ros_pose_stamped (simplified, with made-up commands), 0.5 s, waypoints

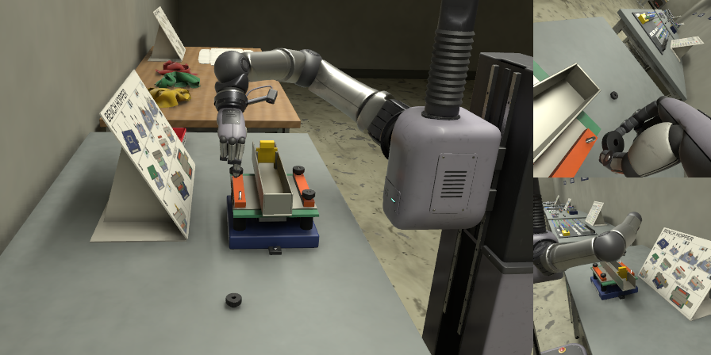R 423 -50 154, 0 0 -100, 6 100 0, 11, tips 13 23 104, 12 56 105, 6 38 53, -9 36 47. Base. Camera 476 885 522, -11 -92 -38, -99 10 4
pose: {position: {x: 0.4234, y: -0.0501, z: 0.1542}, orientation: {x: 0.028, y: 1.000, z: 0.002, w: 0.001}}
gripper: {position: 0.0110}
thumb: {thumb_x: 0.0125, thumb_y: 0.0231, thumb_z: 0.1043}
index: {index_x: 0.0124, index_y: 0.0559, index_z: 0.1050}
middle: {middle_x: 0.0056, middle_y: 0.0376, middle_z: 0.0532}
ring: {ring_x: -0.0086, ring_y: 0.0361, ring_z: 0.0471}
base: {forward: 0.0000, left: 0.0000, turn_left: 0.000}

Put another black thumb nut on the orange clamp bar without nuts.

pose: {position: {x: 0.4175, y: -0.1337, z: 0.1547}, orientation: {x: -0.291, y: 0.957, z: 0.000, w: -0.002}}
gripper: {position: 0.0000}
thumb: {thumb_x: 0.0135, thumb_y: 0.0344, thumb_z: 0.1016}
index: {index_x: 0.0147, index_y: 0.0452, index_z: 0.1024}
middle: {middle_x: 0.0056, middle_y: 0.0371, middle_z: 0.0538}
ring: {ring_x: -0.0086, ring_y: 0.0361, ring_z: 0.0470}
base: {forward: -0.0002, left: 0.0000, turn_left: 0.000}
